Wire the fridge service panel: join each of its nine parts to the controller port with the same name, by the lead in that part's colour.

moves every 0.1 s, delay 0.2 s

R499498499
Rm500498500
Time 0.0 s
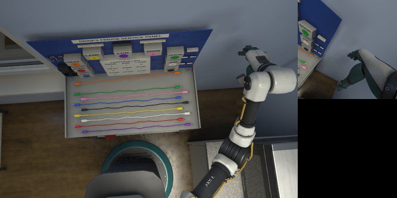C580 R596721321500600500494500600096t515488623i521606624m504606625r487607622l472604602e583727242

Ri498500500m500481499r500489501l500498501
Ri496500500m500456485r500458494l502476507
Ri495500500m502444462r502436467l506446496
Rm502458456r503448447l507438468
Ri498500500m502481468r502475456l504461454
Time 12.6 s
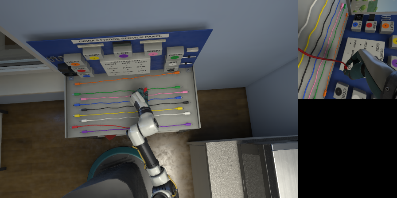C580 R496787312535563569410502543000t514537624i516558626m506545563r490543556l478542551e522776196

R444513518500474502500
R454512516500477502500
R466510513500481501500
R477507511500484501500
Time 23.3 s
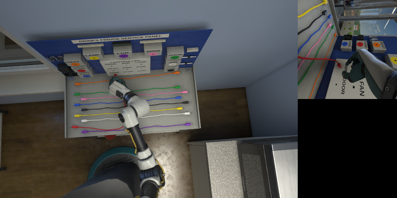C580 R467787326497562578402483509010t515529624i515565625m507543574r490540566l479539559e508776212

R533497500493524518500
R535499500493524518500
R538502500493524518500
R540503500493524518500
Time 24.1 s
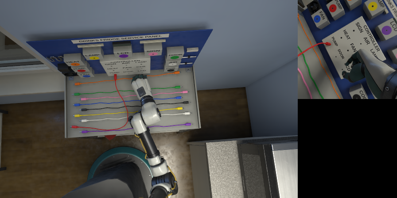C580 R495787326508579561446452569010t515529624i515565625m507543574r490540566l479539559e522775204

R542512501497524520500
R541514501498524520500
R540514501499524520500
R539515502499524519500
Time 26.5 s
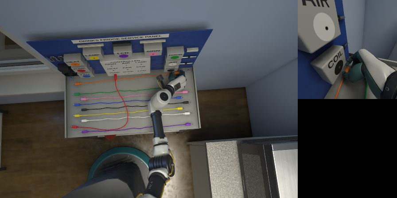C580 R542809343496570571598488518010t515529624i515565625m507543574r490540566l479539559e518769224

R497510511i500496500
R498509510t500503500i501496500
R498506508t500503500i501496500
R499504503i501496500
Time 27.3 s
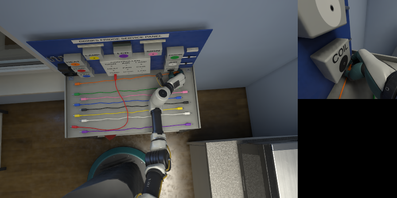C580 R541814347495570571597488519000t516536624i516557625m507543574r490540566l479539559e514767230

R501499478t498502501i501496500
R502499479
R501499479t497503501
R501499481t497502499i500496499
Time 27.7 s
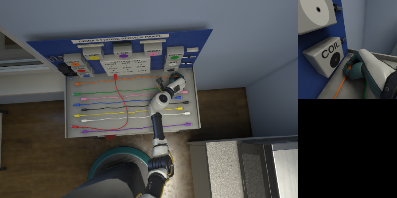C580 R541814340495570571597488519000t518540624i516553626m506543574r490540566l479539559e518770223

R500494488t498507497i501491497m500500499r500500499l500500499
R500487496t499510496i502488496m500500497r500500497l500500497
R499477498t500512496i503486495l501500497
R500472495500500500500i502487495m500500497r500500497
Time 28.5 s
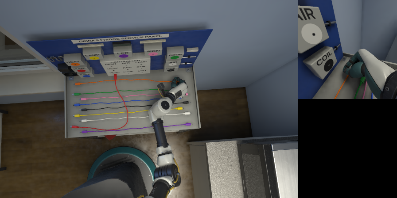C580 R542805332495570571597488519000t516540625i517549625m507543570r490540562l479539556e524771214

Rt499504499i500499500m500500504r500500503l500500503
Rt499503499i501500500r500500503l500499503
Rt499504499i500499500m500500503r500500502
Rt500507498i501495498m500501500r499500500
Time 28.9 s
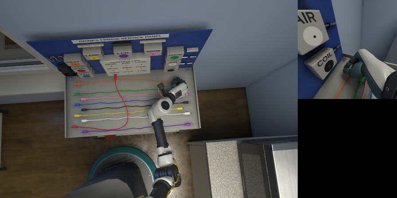C580 R542805332495571571597488519000t516539625i517551625m507543570r490541563l479540556e524772213

Rm500500498r500500498l500501499
R499498500499499499500t500504499i501496499
R498499500498498496500t500497499i500503500m499500500r500501500l501500500
R498499500495496492500t500489500i499510500m500500503r500500502l500500502
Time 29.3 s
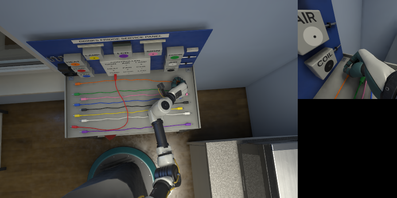C580 R542805332495571571597488519000t515541625i517552626m507544571r490540563l479540557e524772213

R498500500492494489500t499487500i498512500m500500504
R498499500489491486500i498511499r500500502l500500502
R498499500486489483500t500496500i499505499
R498499500484488480500r500500501
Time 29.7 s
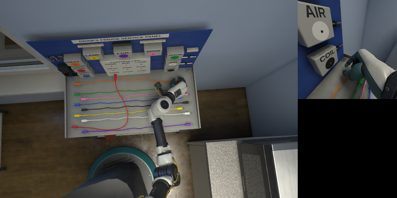C580 R542805332499576565594479526006t515531624i516561626m506543574r490540565l478540559e524772214

R498499499483488480500
R499498498483487480500
R499497497483487480500
R500497497483487480500
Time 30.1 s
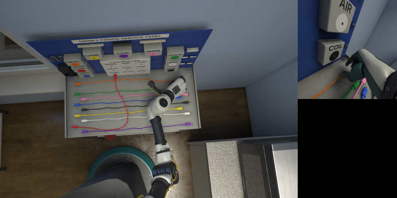C580 R542806332510586549582465545010t515529624i515564625m506543575r490540566l479539560e522771216

R500498496483487481500
R501498496483487481500
R501499497482487482500
R501500498482487482500
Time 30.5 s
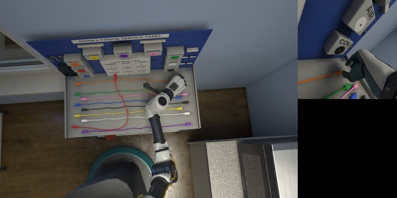C580 R543806330527591531562459567010t515529624i515564625m506543575r490540566l479539560e521771218

R500500498482486482500
R498501498481486482500
R497501498481486482500
R495502499482486483500
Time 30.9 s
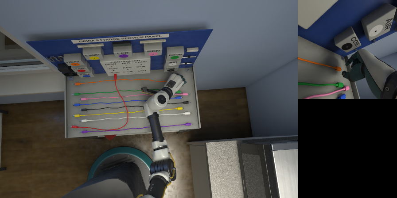C580 R544806329547587514535467588010t515529624i515564625m506543575r490540566l479539560e520771220

R494502501483486483500
R494502502484487484500
R495501502486489486500
R496501502489491490500
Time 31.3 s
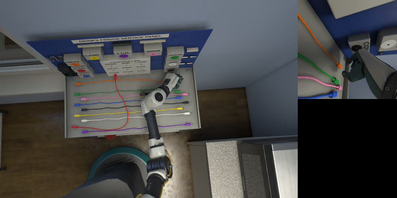C580 R543807328565576504511485598010t515529624i515564625m506543575r490540566l479539560e516771222

R497501502493494493500
R498500501496496496500
R498499500498498498500
R499499499499499499500
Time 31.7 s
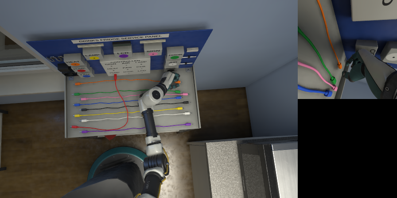C580 R542808330574567502499498600010t515529624i515564625m506543575r490540566l479539560e512770225

hold
hold
R499498499
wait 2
R499502501500504500500
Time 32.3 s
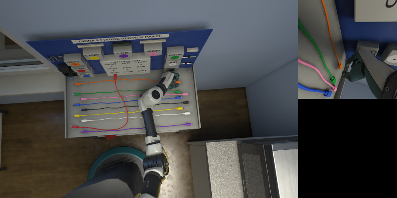C580 R542808330575566502497499600010t515529624i515564625m506543575r490540566l479539560e512770225

R499505503500507500500
R498507504
R499507503
R499508501
R499510501
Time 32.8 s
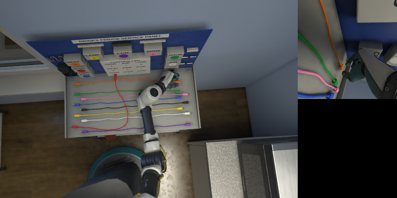C580 R542811331575566498503500600009t515529624i515564625m506543575r490540566l479539560e509769229

R499509501
R499506501m500500499
hold
Ri500501500
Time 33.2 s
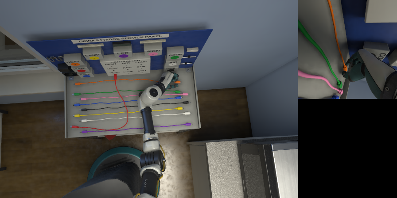C580 R542815331575566498503499600010t515529624i515564625m506543575r490540566l479539560e508769229

hold
Rt502500500m499500500
hold
Rt501505500i500497500
R499502501
Rt501505500i500496500
Rt502505500i501496500
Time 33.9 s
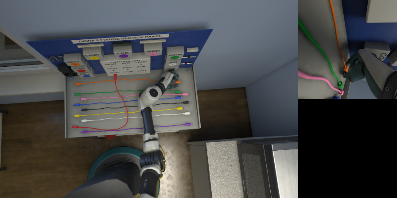C580 R542815331575566499503498600010t514529624i515563625m506544574r490540566l479539560e508769229

Rt502505500i501495500m501500500
Rt502505500i501494500
Rt501505500i501493500
Rt501502499i501496499
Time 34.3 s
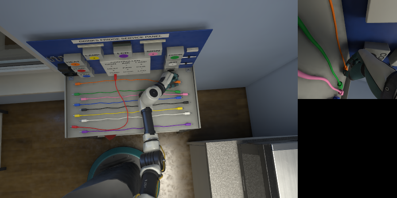C580 R542815331575566500503498600004t514534625i515562626m506543574r490540566l479539560e508769229

Rt502511496i502488495m500500499r500500499l500500499
Rt503520492i504479491m500500497r500500497l500500497
Rt503525489i505473488l501500497
Rm500500497r500500497
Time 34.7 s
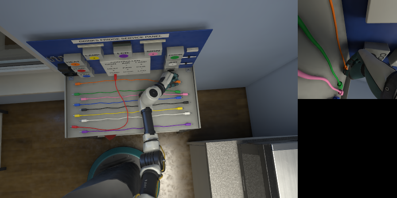C580 R542815331575566500502498600001t514536624i515561626m507544574r490540566l479539560e508769229

Rm500500497r500500497l501501498
Rm500500497l500500498
R499500499m500500497r500500497l500500498
R499496497497500500500m500500497r500500497l500500498
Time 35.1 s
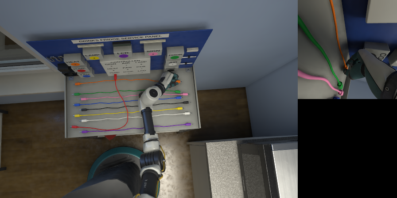C580 R542815331575566500502497600000t514538624i516560626m507544571r490540562l479539557e508769229

R497492492497497500500
R493488486498492499500t503520492i504477490m500500497r500501497l500501498
R487484481498486499500t502512496i502484494m500500497l500501498
R480481477498482499500t502509497i502487496
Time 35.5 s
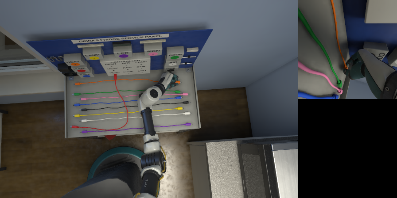C580 R541813330575566501499500600000t514538624i516560626m507544567r490540559l479540553e509770227

R473478478498478499500t502510497m500501498r499501499l500501499
R466477480498476500500t502514496i502485495l500501499
R461476484497475500500t502517494i503483493r499502499
R457476487497475500500t503520492i504481492
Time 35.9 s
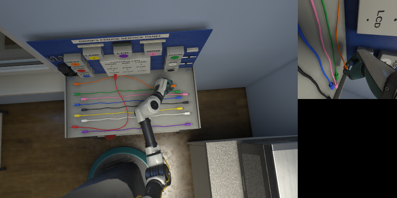C580 R534807323574565516477502597000t514537624i516559626m507544564r490541557l478541552e514774214

R454477490498475500500t503522491i504478491
R452477492498475501500t504524490i504476490
R451477494498475501500t504525489i502475488
R451478496498475501500
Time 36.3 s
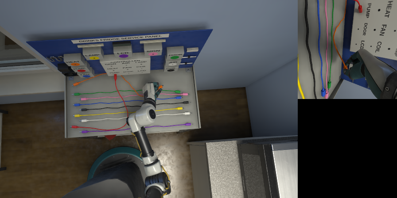C580 R515797318563566541442505581000t514537624i518559626m507545563r490543556l478542551e514777204

R450479498499474501500i504475489
R450479499499474501500
R451480500499474501500
R453482502498474501500
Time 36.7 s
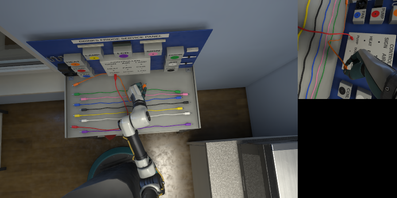C580 R495789317545567559418506556000t514538624i517559626m507545563r490543556l478542551e508778203

R455483505499474500500
R458484507499475500500t506524490
R463486509499476500500
R470489510499478500500
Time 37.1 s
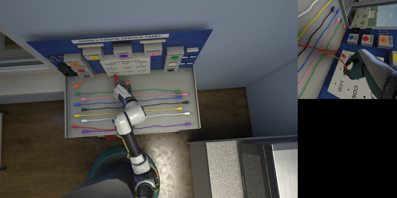C580 R476782319523567570403507525000t514538624i517559626m507545563r490543556l478542551e501778209

R479492510499481500500
R486494509499485500500
R492495509499490500500
R496497509t505521491i502478490
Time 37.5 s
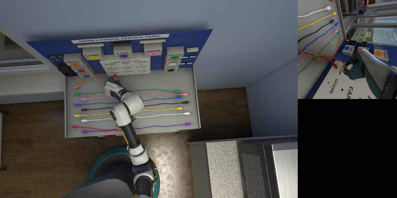C580 R465779323502568573400507496000t514538624i517559626m507545563r490543556l478542551e500774219

R498498507t505514495i501485495m500500499
R499498504t504511496i496488495
Rt508510497i491489495
R500498500t508511497i498487495
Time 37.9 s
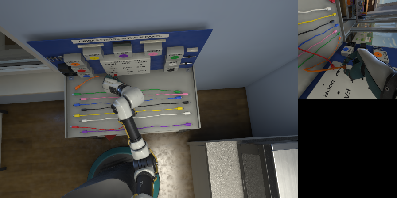C580 R463778326498569572401507490000t513539623i524558626m507545563r490543556l478542551e500772225

Rt504512496i501489496
hold
hold
R500499502503497500500t499512496
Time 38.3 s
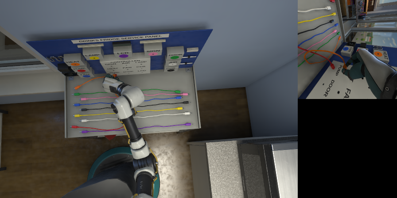C580 R463778327498569572401507490001t519536625i516559625m507545562r490543556l478542551e500772225

R501499504505495500500
R501499505505496500500
R500499505
R499499506
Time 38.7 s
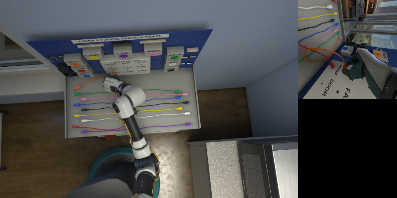C580 R464778328495566575401508486001t518537624i516559625m507545562r490543556l478542551e502771226

R499498506t499512496i502488496
R499498504500500500500
Rt498514495i503486495
Rt498516494i503483494
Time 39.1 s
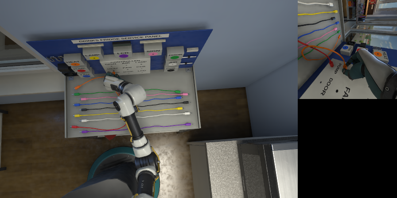C580 R463778330494565576401507486000t519537624i516559625m507545562r490543556l478542551e503771227

Rt498519493i503480493
Rt498521491i503478491
Rt499523490i504476489
Rt499524490i505474489
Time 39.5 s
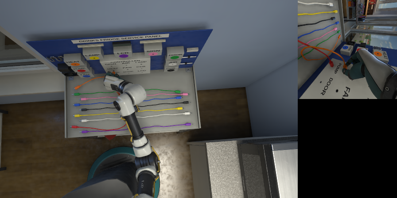C580 R464778330494565576401507485000t518538624i516560626m507545562r490543556l478542551e503771227

R499498503t501532484i507466482m500500501
R500498503t501534482i506465480
R500497504i507464480
R500498505
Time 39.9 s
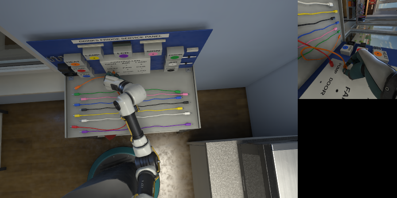C580 R463778330494565576401507485000t517538624i516559625m507545562r490543556l478542551e503771227

R500498506
hold
hold
hold
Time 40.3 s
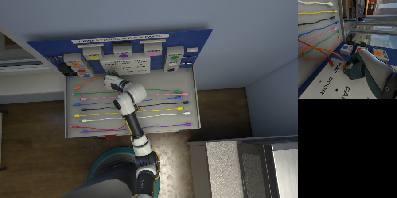C580 R464778331494565575401507485000t517539624i516560626m507545563r490543556l478542551e503770228

R500499505
R500500506
R500499508
R500499510
R500499511
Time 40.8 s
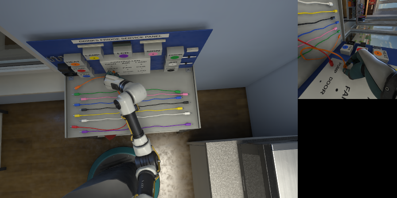C580 R464778331493565575401507485000t517539624i516560626m507545563r490543556l478542551e503770228

R500499511
R500499509t500533483
R500500509t503534482
hold
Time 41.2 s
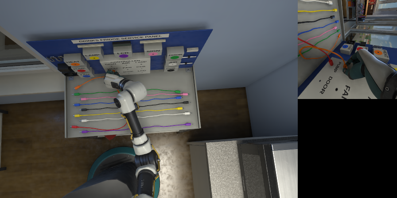C580 R464778332493566575401507485000t517539624i516560626m507545563r490543556l478542551e503769230

R500501508
R500500507
R500500506
hold
hold
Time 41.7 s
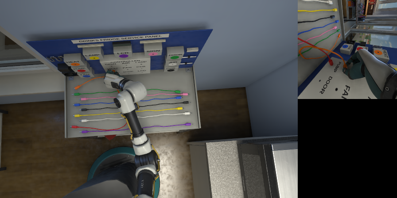C580 R464778332493565575401507485000t518539624i516560626m507545563r490543556l478542551e503769230

R499499503
R499499500
R499499498
R499499495
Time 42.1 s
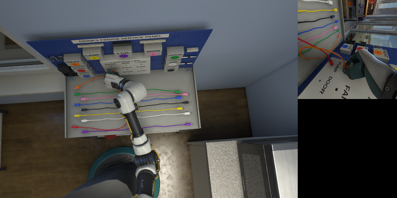C580 R464778332494565576401507485000t518539624i516560626m507545563r490543556l478542551e503769229

hold
Rt503531484i506466482
Rt504533483i507465481
Rt504534482i507464480
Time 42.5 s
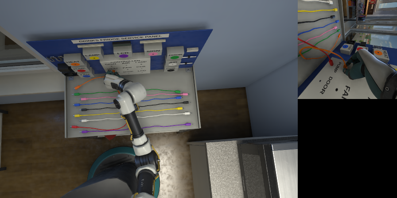C580 R464778332494565576401507486000t516539624i516560626m507545563r490543556l478542551e503770228

hold
Rt502518492i504480492
Rt501500500i501500500
Rt500498500i499502500
Rt500496500i499504500
Rt500493500i499505500m500500502r500499502l500499501
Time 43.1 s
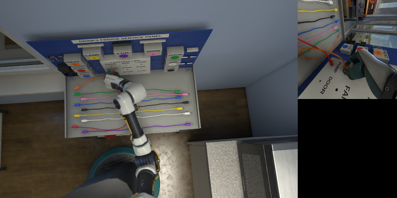C580 R464778332494565576401507486001t516537624i517561626m507545563r490543556l478542551e503770228

Rt499492500i499505499m500501504r501497503l500500503
Rt499495500i499501499m499499506r500498506l500499503
Rr500499504l501498506
Ri500498500m500497505r500500503
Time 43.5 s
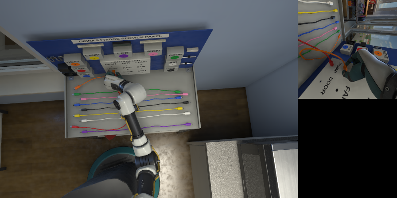C580 R464778331494565576401507486011t516530624i515566625m507545566r490541558l478541553e503770228

Rm500499504r500500502l500500503
R500494496r500500502l500500502
R500487491m500500502r500500502
R503480488500503500500m500500502r500500502
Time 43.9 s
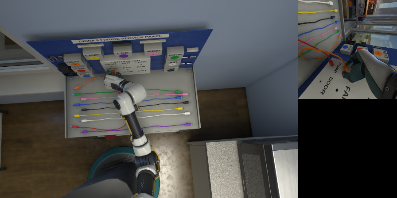C580 R464778331494565576401507486010t515529624i515565625m506543571r490540562l478540558e503770228

R507478488500509501500m500501502r500500502
R515481492500517502500r500500502l501499501
R526488496499524502500
R538497499499528501500
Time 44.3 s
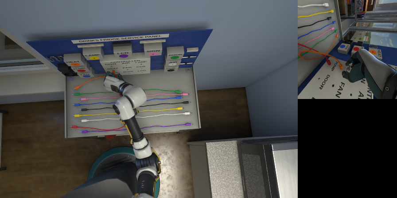C580 R466771327499565576400506494010t515529624i515565625m506543574r490540565l478540559e503771226

R547504500500529501500
R553512499500530500500
R557517499500530500500
R558521497500530500500
